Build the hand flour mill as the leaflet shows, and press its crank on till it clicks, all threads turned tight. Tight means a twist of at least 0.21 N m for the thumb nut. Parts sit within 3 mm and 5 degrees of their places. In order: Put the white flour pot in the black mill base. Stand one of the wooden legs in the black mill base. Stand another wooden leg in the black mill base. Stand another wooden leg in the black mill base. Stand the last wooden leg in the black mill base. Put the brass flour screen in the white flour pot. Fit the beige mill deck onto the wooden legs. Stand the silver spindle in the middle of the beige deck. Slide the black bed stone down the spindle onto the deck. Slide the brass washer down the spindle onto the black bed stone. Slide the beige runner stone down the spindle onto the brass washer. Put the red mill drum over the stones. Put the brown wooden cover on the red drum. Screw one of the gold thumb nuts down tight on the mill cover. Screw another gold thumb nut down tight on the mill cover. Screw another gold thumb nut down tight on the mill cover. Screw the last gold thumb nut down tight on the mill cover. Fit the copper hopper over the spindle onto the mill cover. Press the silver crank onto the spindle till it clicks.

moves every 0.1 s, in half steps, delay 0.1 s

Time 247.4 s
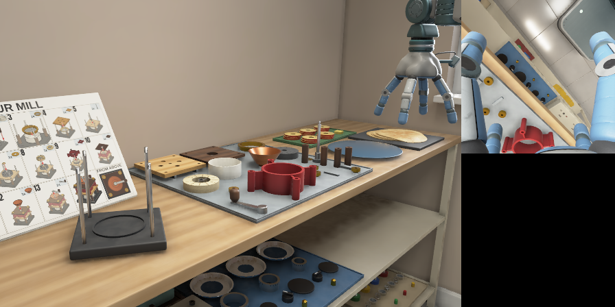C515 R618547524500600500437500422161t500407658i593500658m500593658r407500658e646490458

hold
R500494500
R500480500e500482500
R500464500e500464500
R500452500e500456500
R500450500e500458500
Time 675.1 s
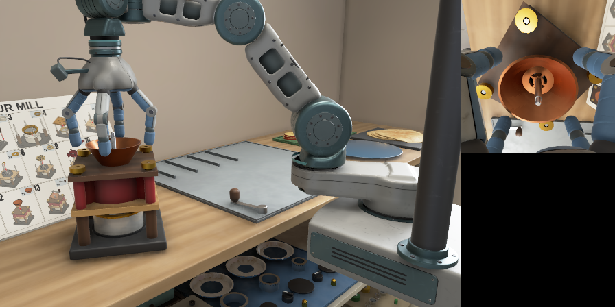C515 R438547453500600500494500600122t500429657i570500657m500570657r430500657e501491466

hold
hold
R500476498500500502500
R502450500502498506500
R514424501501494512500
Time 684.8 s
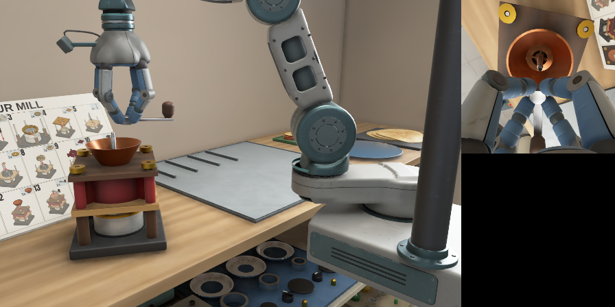C515 R444535455500600500539500592017t500484656i516500656m500519657r480500657e515481452

R474488492500522500500
R471486490500524500500
R480490495500516500500
hold
hold
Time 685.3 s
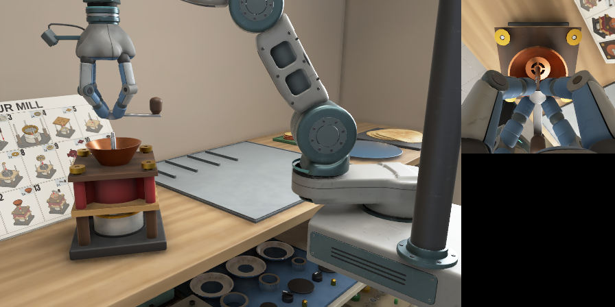C515 R438533454500600500554500584017t500484656i516500656m500519657r480500657e508485452

hold
R500500500
R500502500
R500506500
R500510500
R502510500i472501482m500465476r534501477
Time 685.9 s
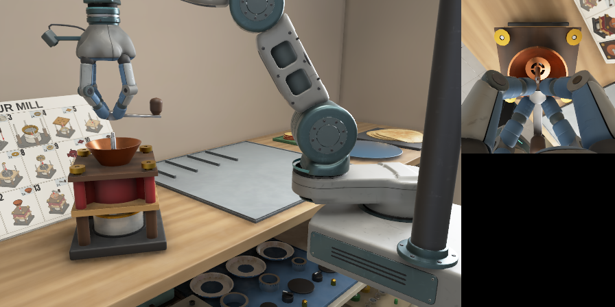C515 R438533454500600500553500585017t500484656i516500656m500519657r480500657e508485452

R502510500
R500510500
R500510500
R500510500
R502510500
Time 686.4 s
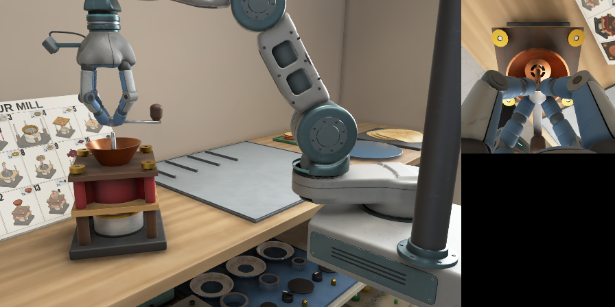C515 R438536454500600500553500585017t500484656i516500656m500519657r480500657e509485451

R502510500t500519490i473501483r534501477
R500510500
R500510500
R500512500
R500510502
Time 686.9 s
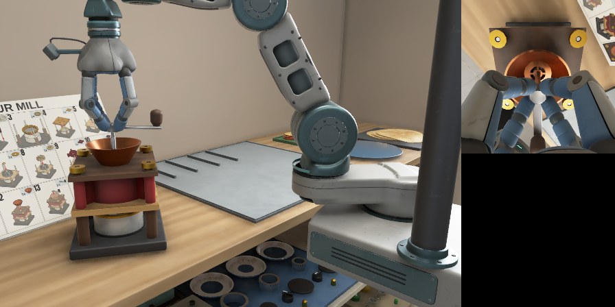C515 R438539454500600500553500585017t500484656i516500656m500519657r480500657e509484451

R502510502e497502484
R500510500500500500500i473501482r534501476e490508465
R500512498i473501482r534501476e489510453
R502514498i473501482r534501476e495508464
R504508500i473501483r534501477
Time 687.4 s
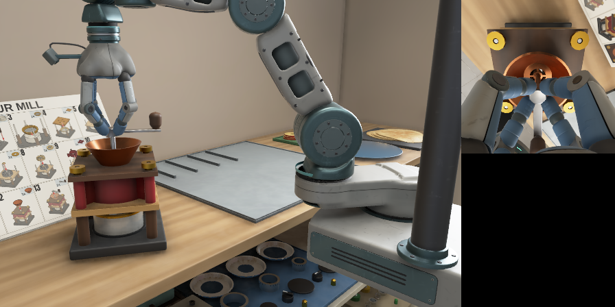C515 R437542454500600499553500585017t500484656i516500656m500519657r480500656e507487443

R500498502
R498498502
R500500502
hold
hold
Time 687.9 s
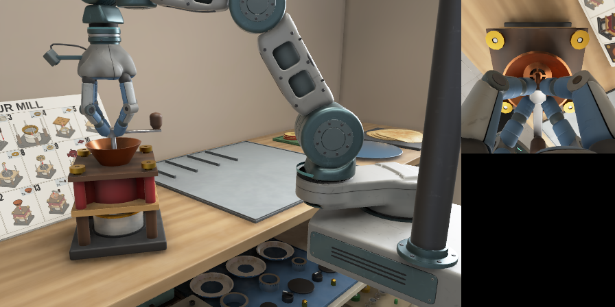C515 R438542454500600500553500585017t500484656i516500656m500519657r480500656e508486445

hold
R502504500t500522487i469501479m500462471r537501473e497504484
R500508500t500523485i467501476m500459468r540501470e494508475
R500512498t500524485i466501476r540501469e494510477
R500516500i466501476r540501469e493510481
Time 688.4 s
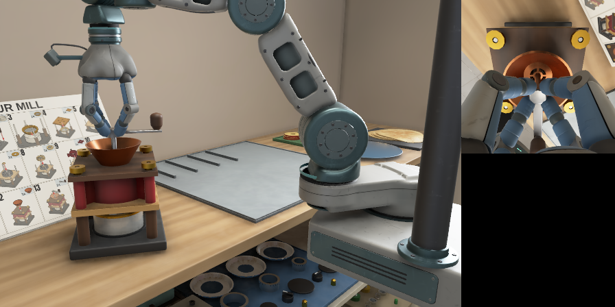C515 R438542454500600500553500585017t500484656i516500656m500519656r480500656e507486442

R500518502i466501476m500459467r540501469
R498522500t500525484i464500472m500461471r539500472
hold
hold
hold
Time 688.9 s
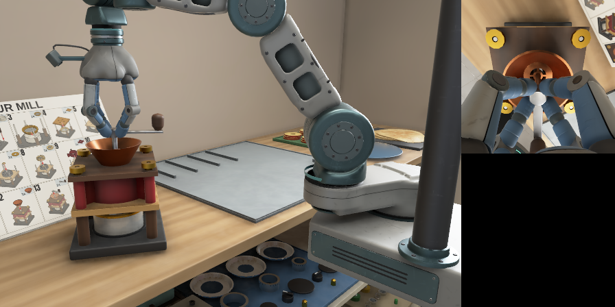C515 R438542454499600500553501585016t500484655i515500655m500519656r480500656e507487440

R496526502t500528481i460500467m500456465r543500466
R496530502t500529479i459500465m500455463r544500464
Rr545500464
Rt500529480
R496526502
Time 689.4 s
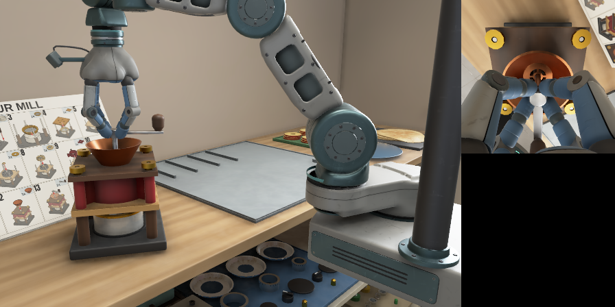C515 R438543454498600500553501585016t500485655i515500655m500519656r480500656e507488438

hold
R496524502
R496512502
R496500502
R496498502
hold
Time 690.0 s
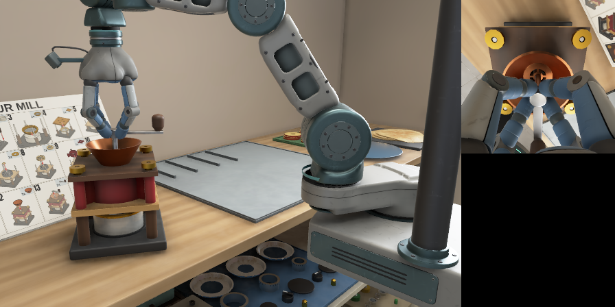C515 R438543454500600500553500585016t500485655i515500655m500520657r480500656e507487441

hold
hold
Rt500522486i468500476m500463474r537500474
Rt500508496i488500493m500486493r514500493
R500502500t500499500i501500500m500501500r499500500
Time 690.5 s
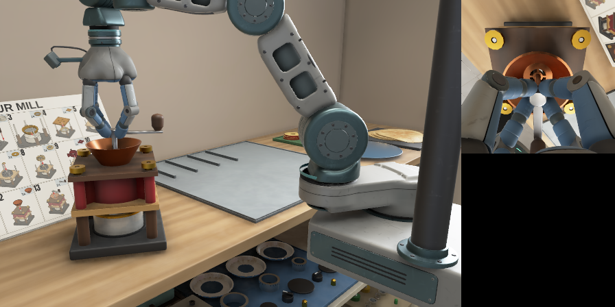C515 R438543454500600500553500585016t500485655i515500655m500520657r479500657e507487442

Rt500497500i503500500m500503500r497500500
Rt500496500i504500500m500505500r495500500
Rt500491501i510500501m500507500r493500500
R500500500t500490502i510500502r493500500
Rt500493502m500503500r497500500
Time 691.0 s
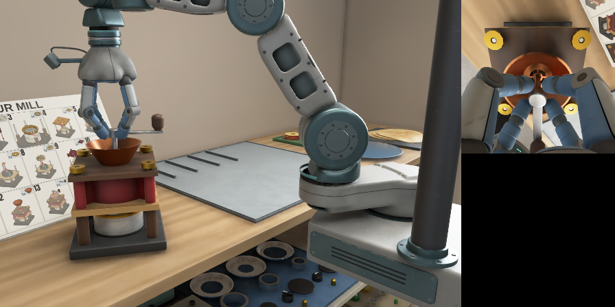C515 R438543454500600500553500585031t500477656i522500656m500527657r473500657e507487442

hold
hold
R498486500t500499500e509488539
R498472500e515482577
R503464508e511490571
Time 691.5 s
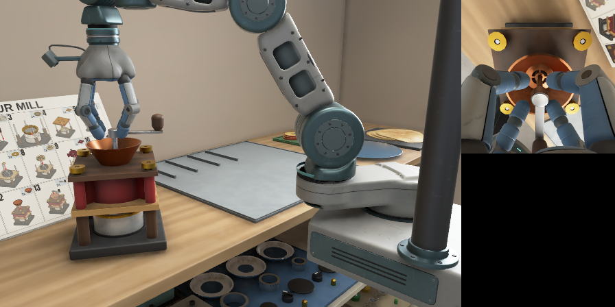C515 R437542453500600500553500585038t500472657i528500657m500528657r471500657e508486445

R509444511t500489500i512500500m500511500r490500500
R520426507
R547434521i510500500
R579462542
R597484551
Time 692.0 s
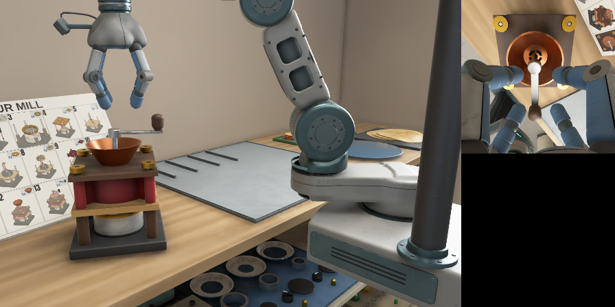C515 R445527458500600500553500585059t500461657i539500657m500539657r462500657e512482455

R601492551
R597492551
R593492551
R577494542
R558496530
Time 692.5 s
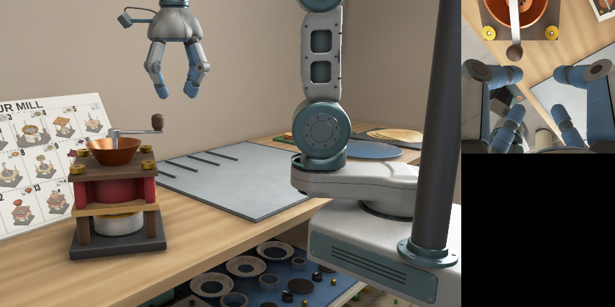C515 R470524471499600500553500585060t500461657i539500657m500539657r461500657e538476459

R535498519
hold
hold
R500500500
hold
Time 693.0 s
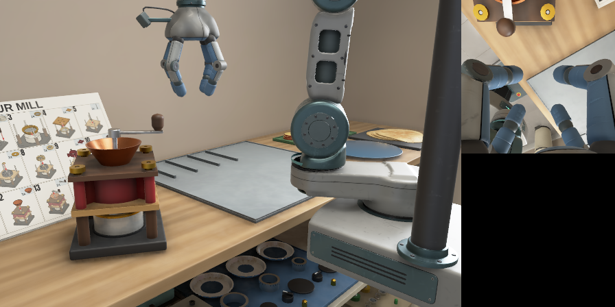C515 R477524474500600500553500585060t500461657i539500657m500539657r461500657e545476460

hold
hold
hold
hold
hold
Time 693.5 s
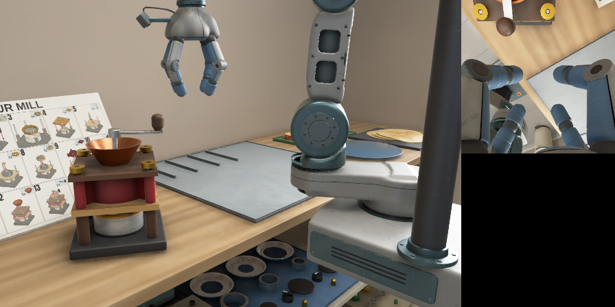C515 R477524474500600500553500585060t500461657i539500657m500539657r461500657e545476460

hold
hold
hold
hold
hold
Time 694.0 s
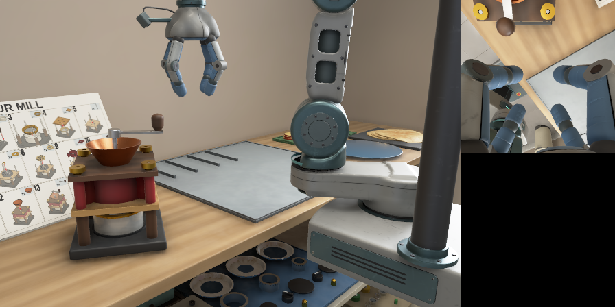C515 R477524474500600500553500585060t500461657i539500657m500539657r461500657e545476460

done
